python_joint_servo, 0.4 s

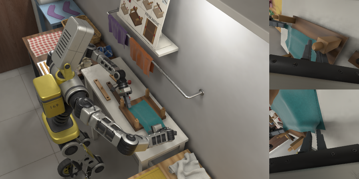R joints 74 73 -100 82 -42 68 -8, 398 -331 34, -5 71 -71, -8 -71 -70, 14. L joints 69 25 -92 100 90 -41 67, 382 -88 49, -7 -71 -70, -5 71 -71, 14. Torso joints 435. Base. Camera -246 -1232 1485, 36 61 -70, 87 -49 1
right.servo_j([1.286, 1.281, -1.738, 1.436, -0.735, 1.193, -0.141])
right.gripper.move(0.014)
left.servo_j([1.204, 0.442, -1.602, 1.742, 1.572, -0.718, 1.172])
left.gripper.move(0.014)
torso.move(0.435)
base.move(0.000, 0.000, 0.000)

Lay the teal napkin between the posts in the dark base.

right.servo_j([1.291, 1.292, -1.730, 1.409, -0.732, 1.230, -0.158])
left.servo_j([1.214, 0.495, -1.583, 1.778, 1.605, -0.740, 1.144])
